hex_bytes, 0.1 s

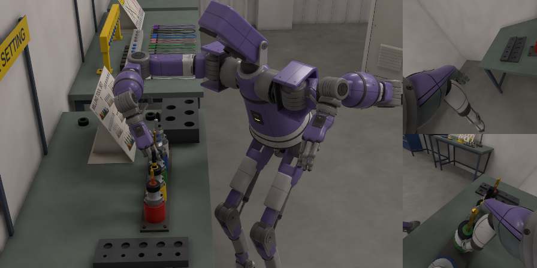R -188 1063 1687, 29 92 26, 26 18 -95, 45, tips 14 17 124, 24 76 126, 6 76 125, -10 41 63. L 322 894 1392, 0 100 0, 55 0 83, 96, tips 15 12 123, 21 -106 124, 4 -106 125, -13 -107 122. Base. Camera 1217, -1 50 86, 100 1 0

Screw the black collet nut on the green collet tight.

80080080075B8539B7B7880F85B7D77F57CA7F48067DD7EE800800800800800800800800800000800800800800800800800800800800800800800800800
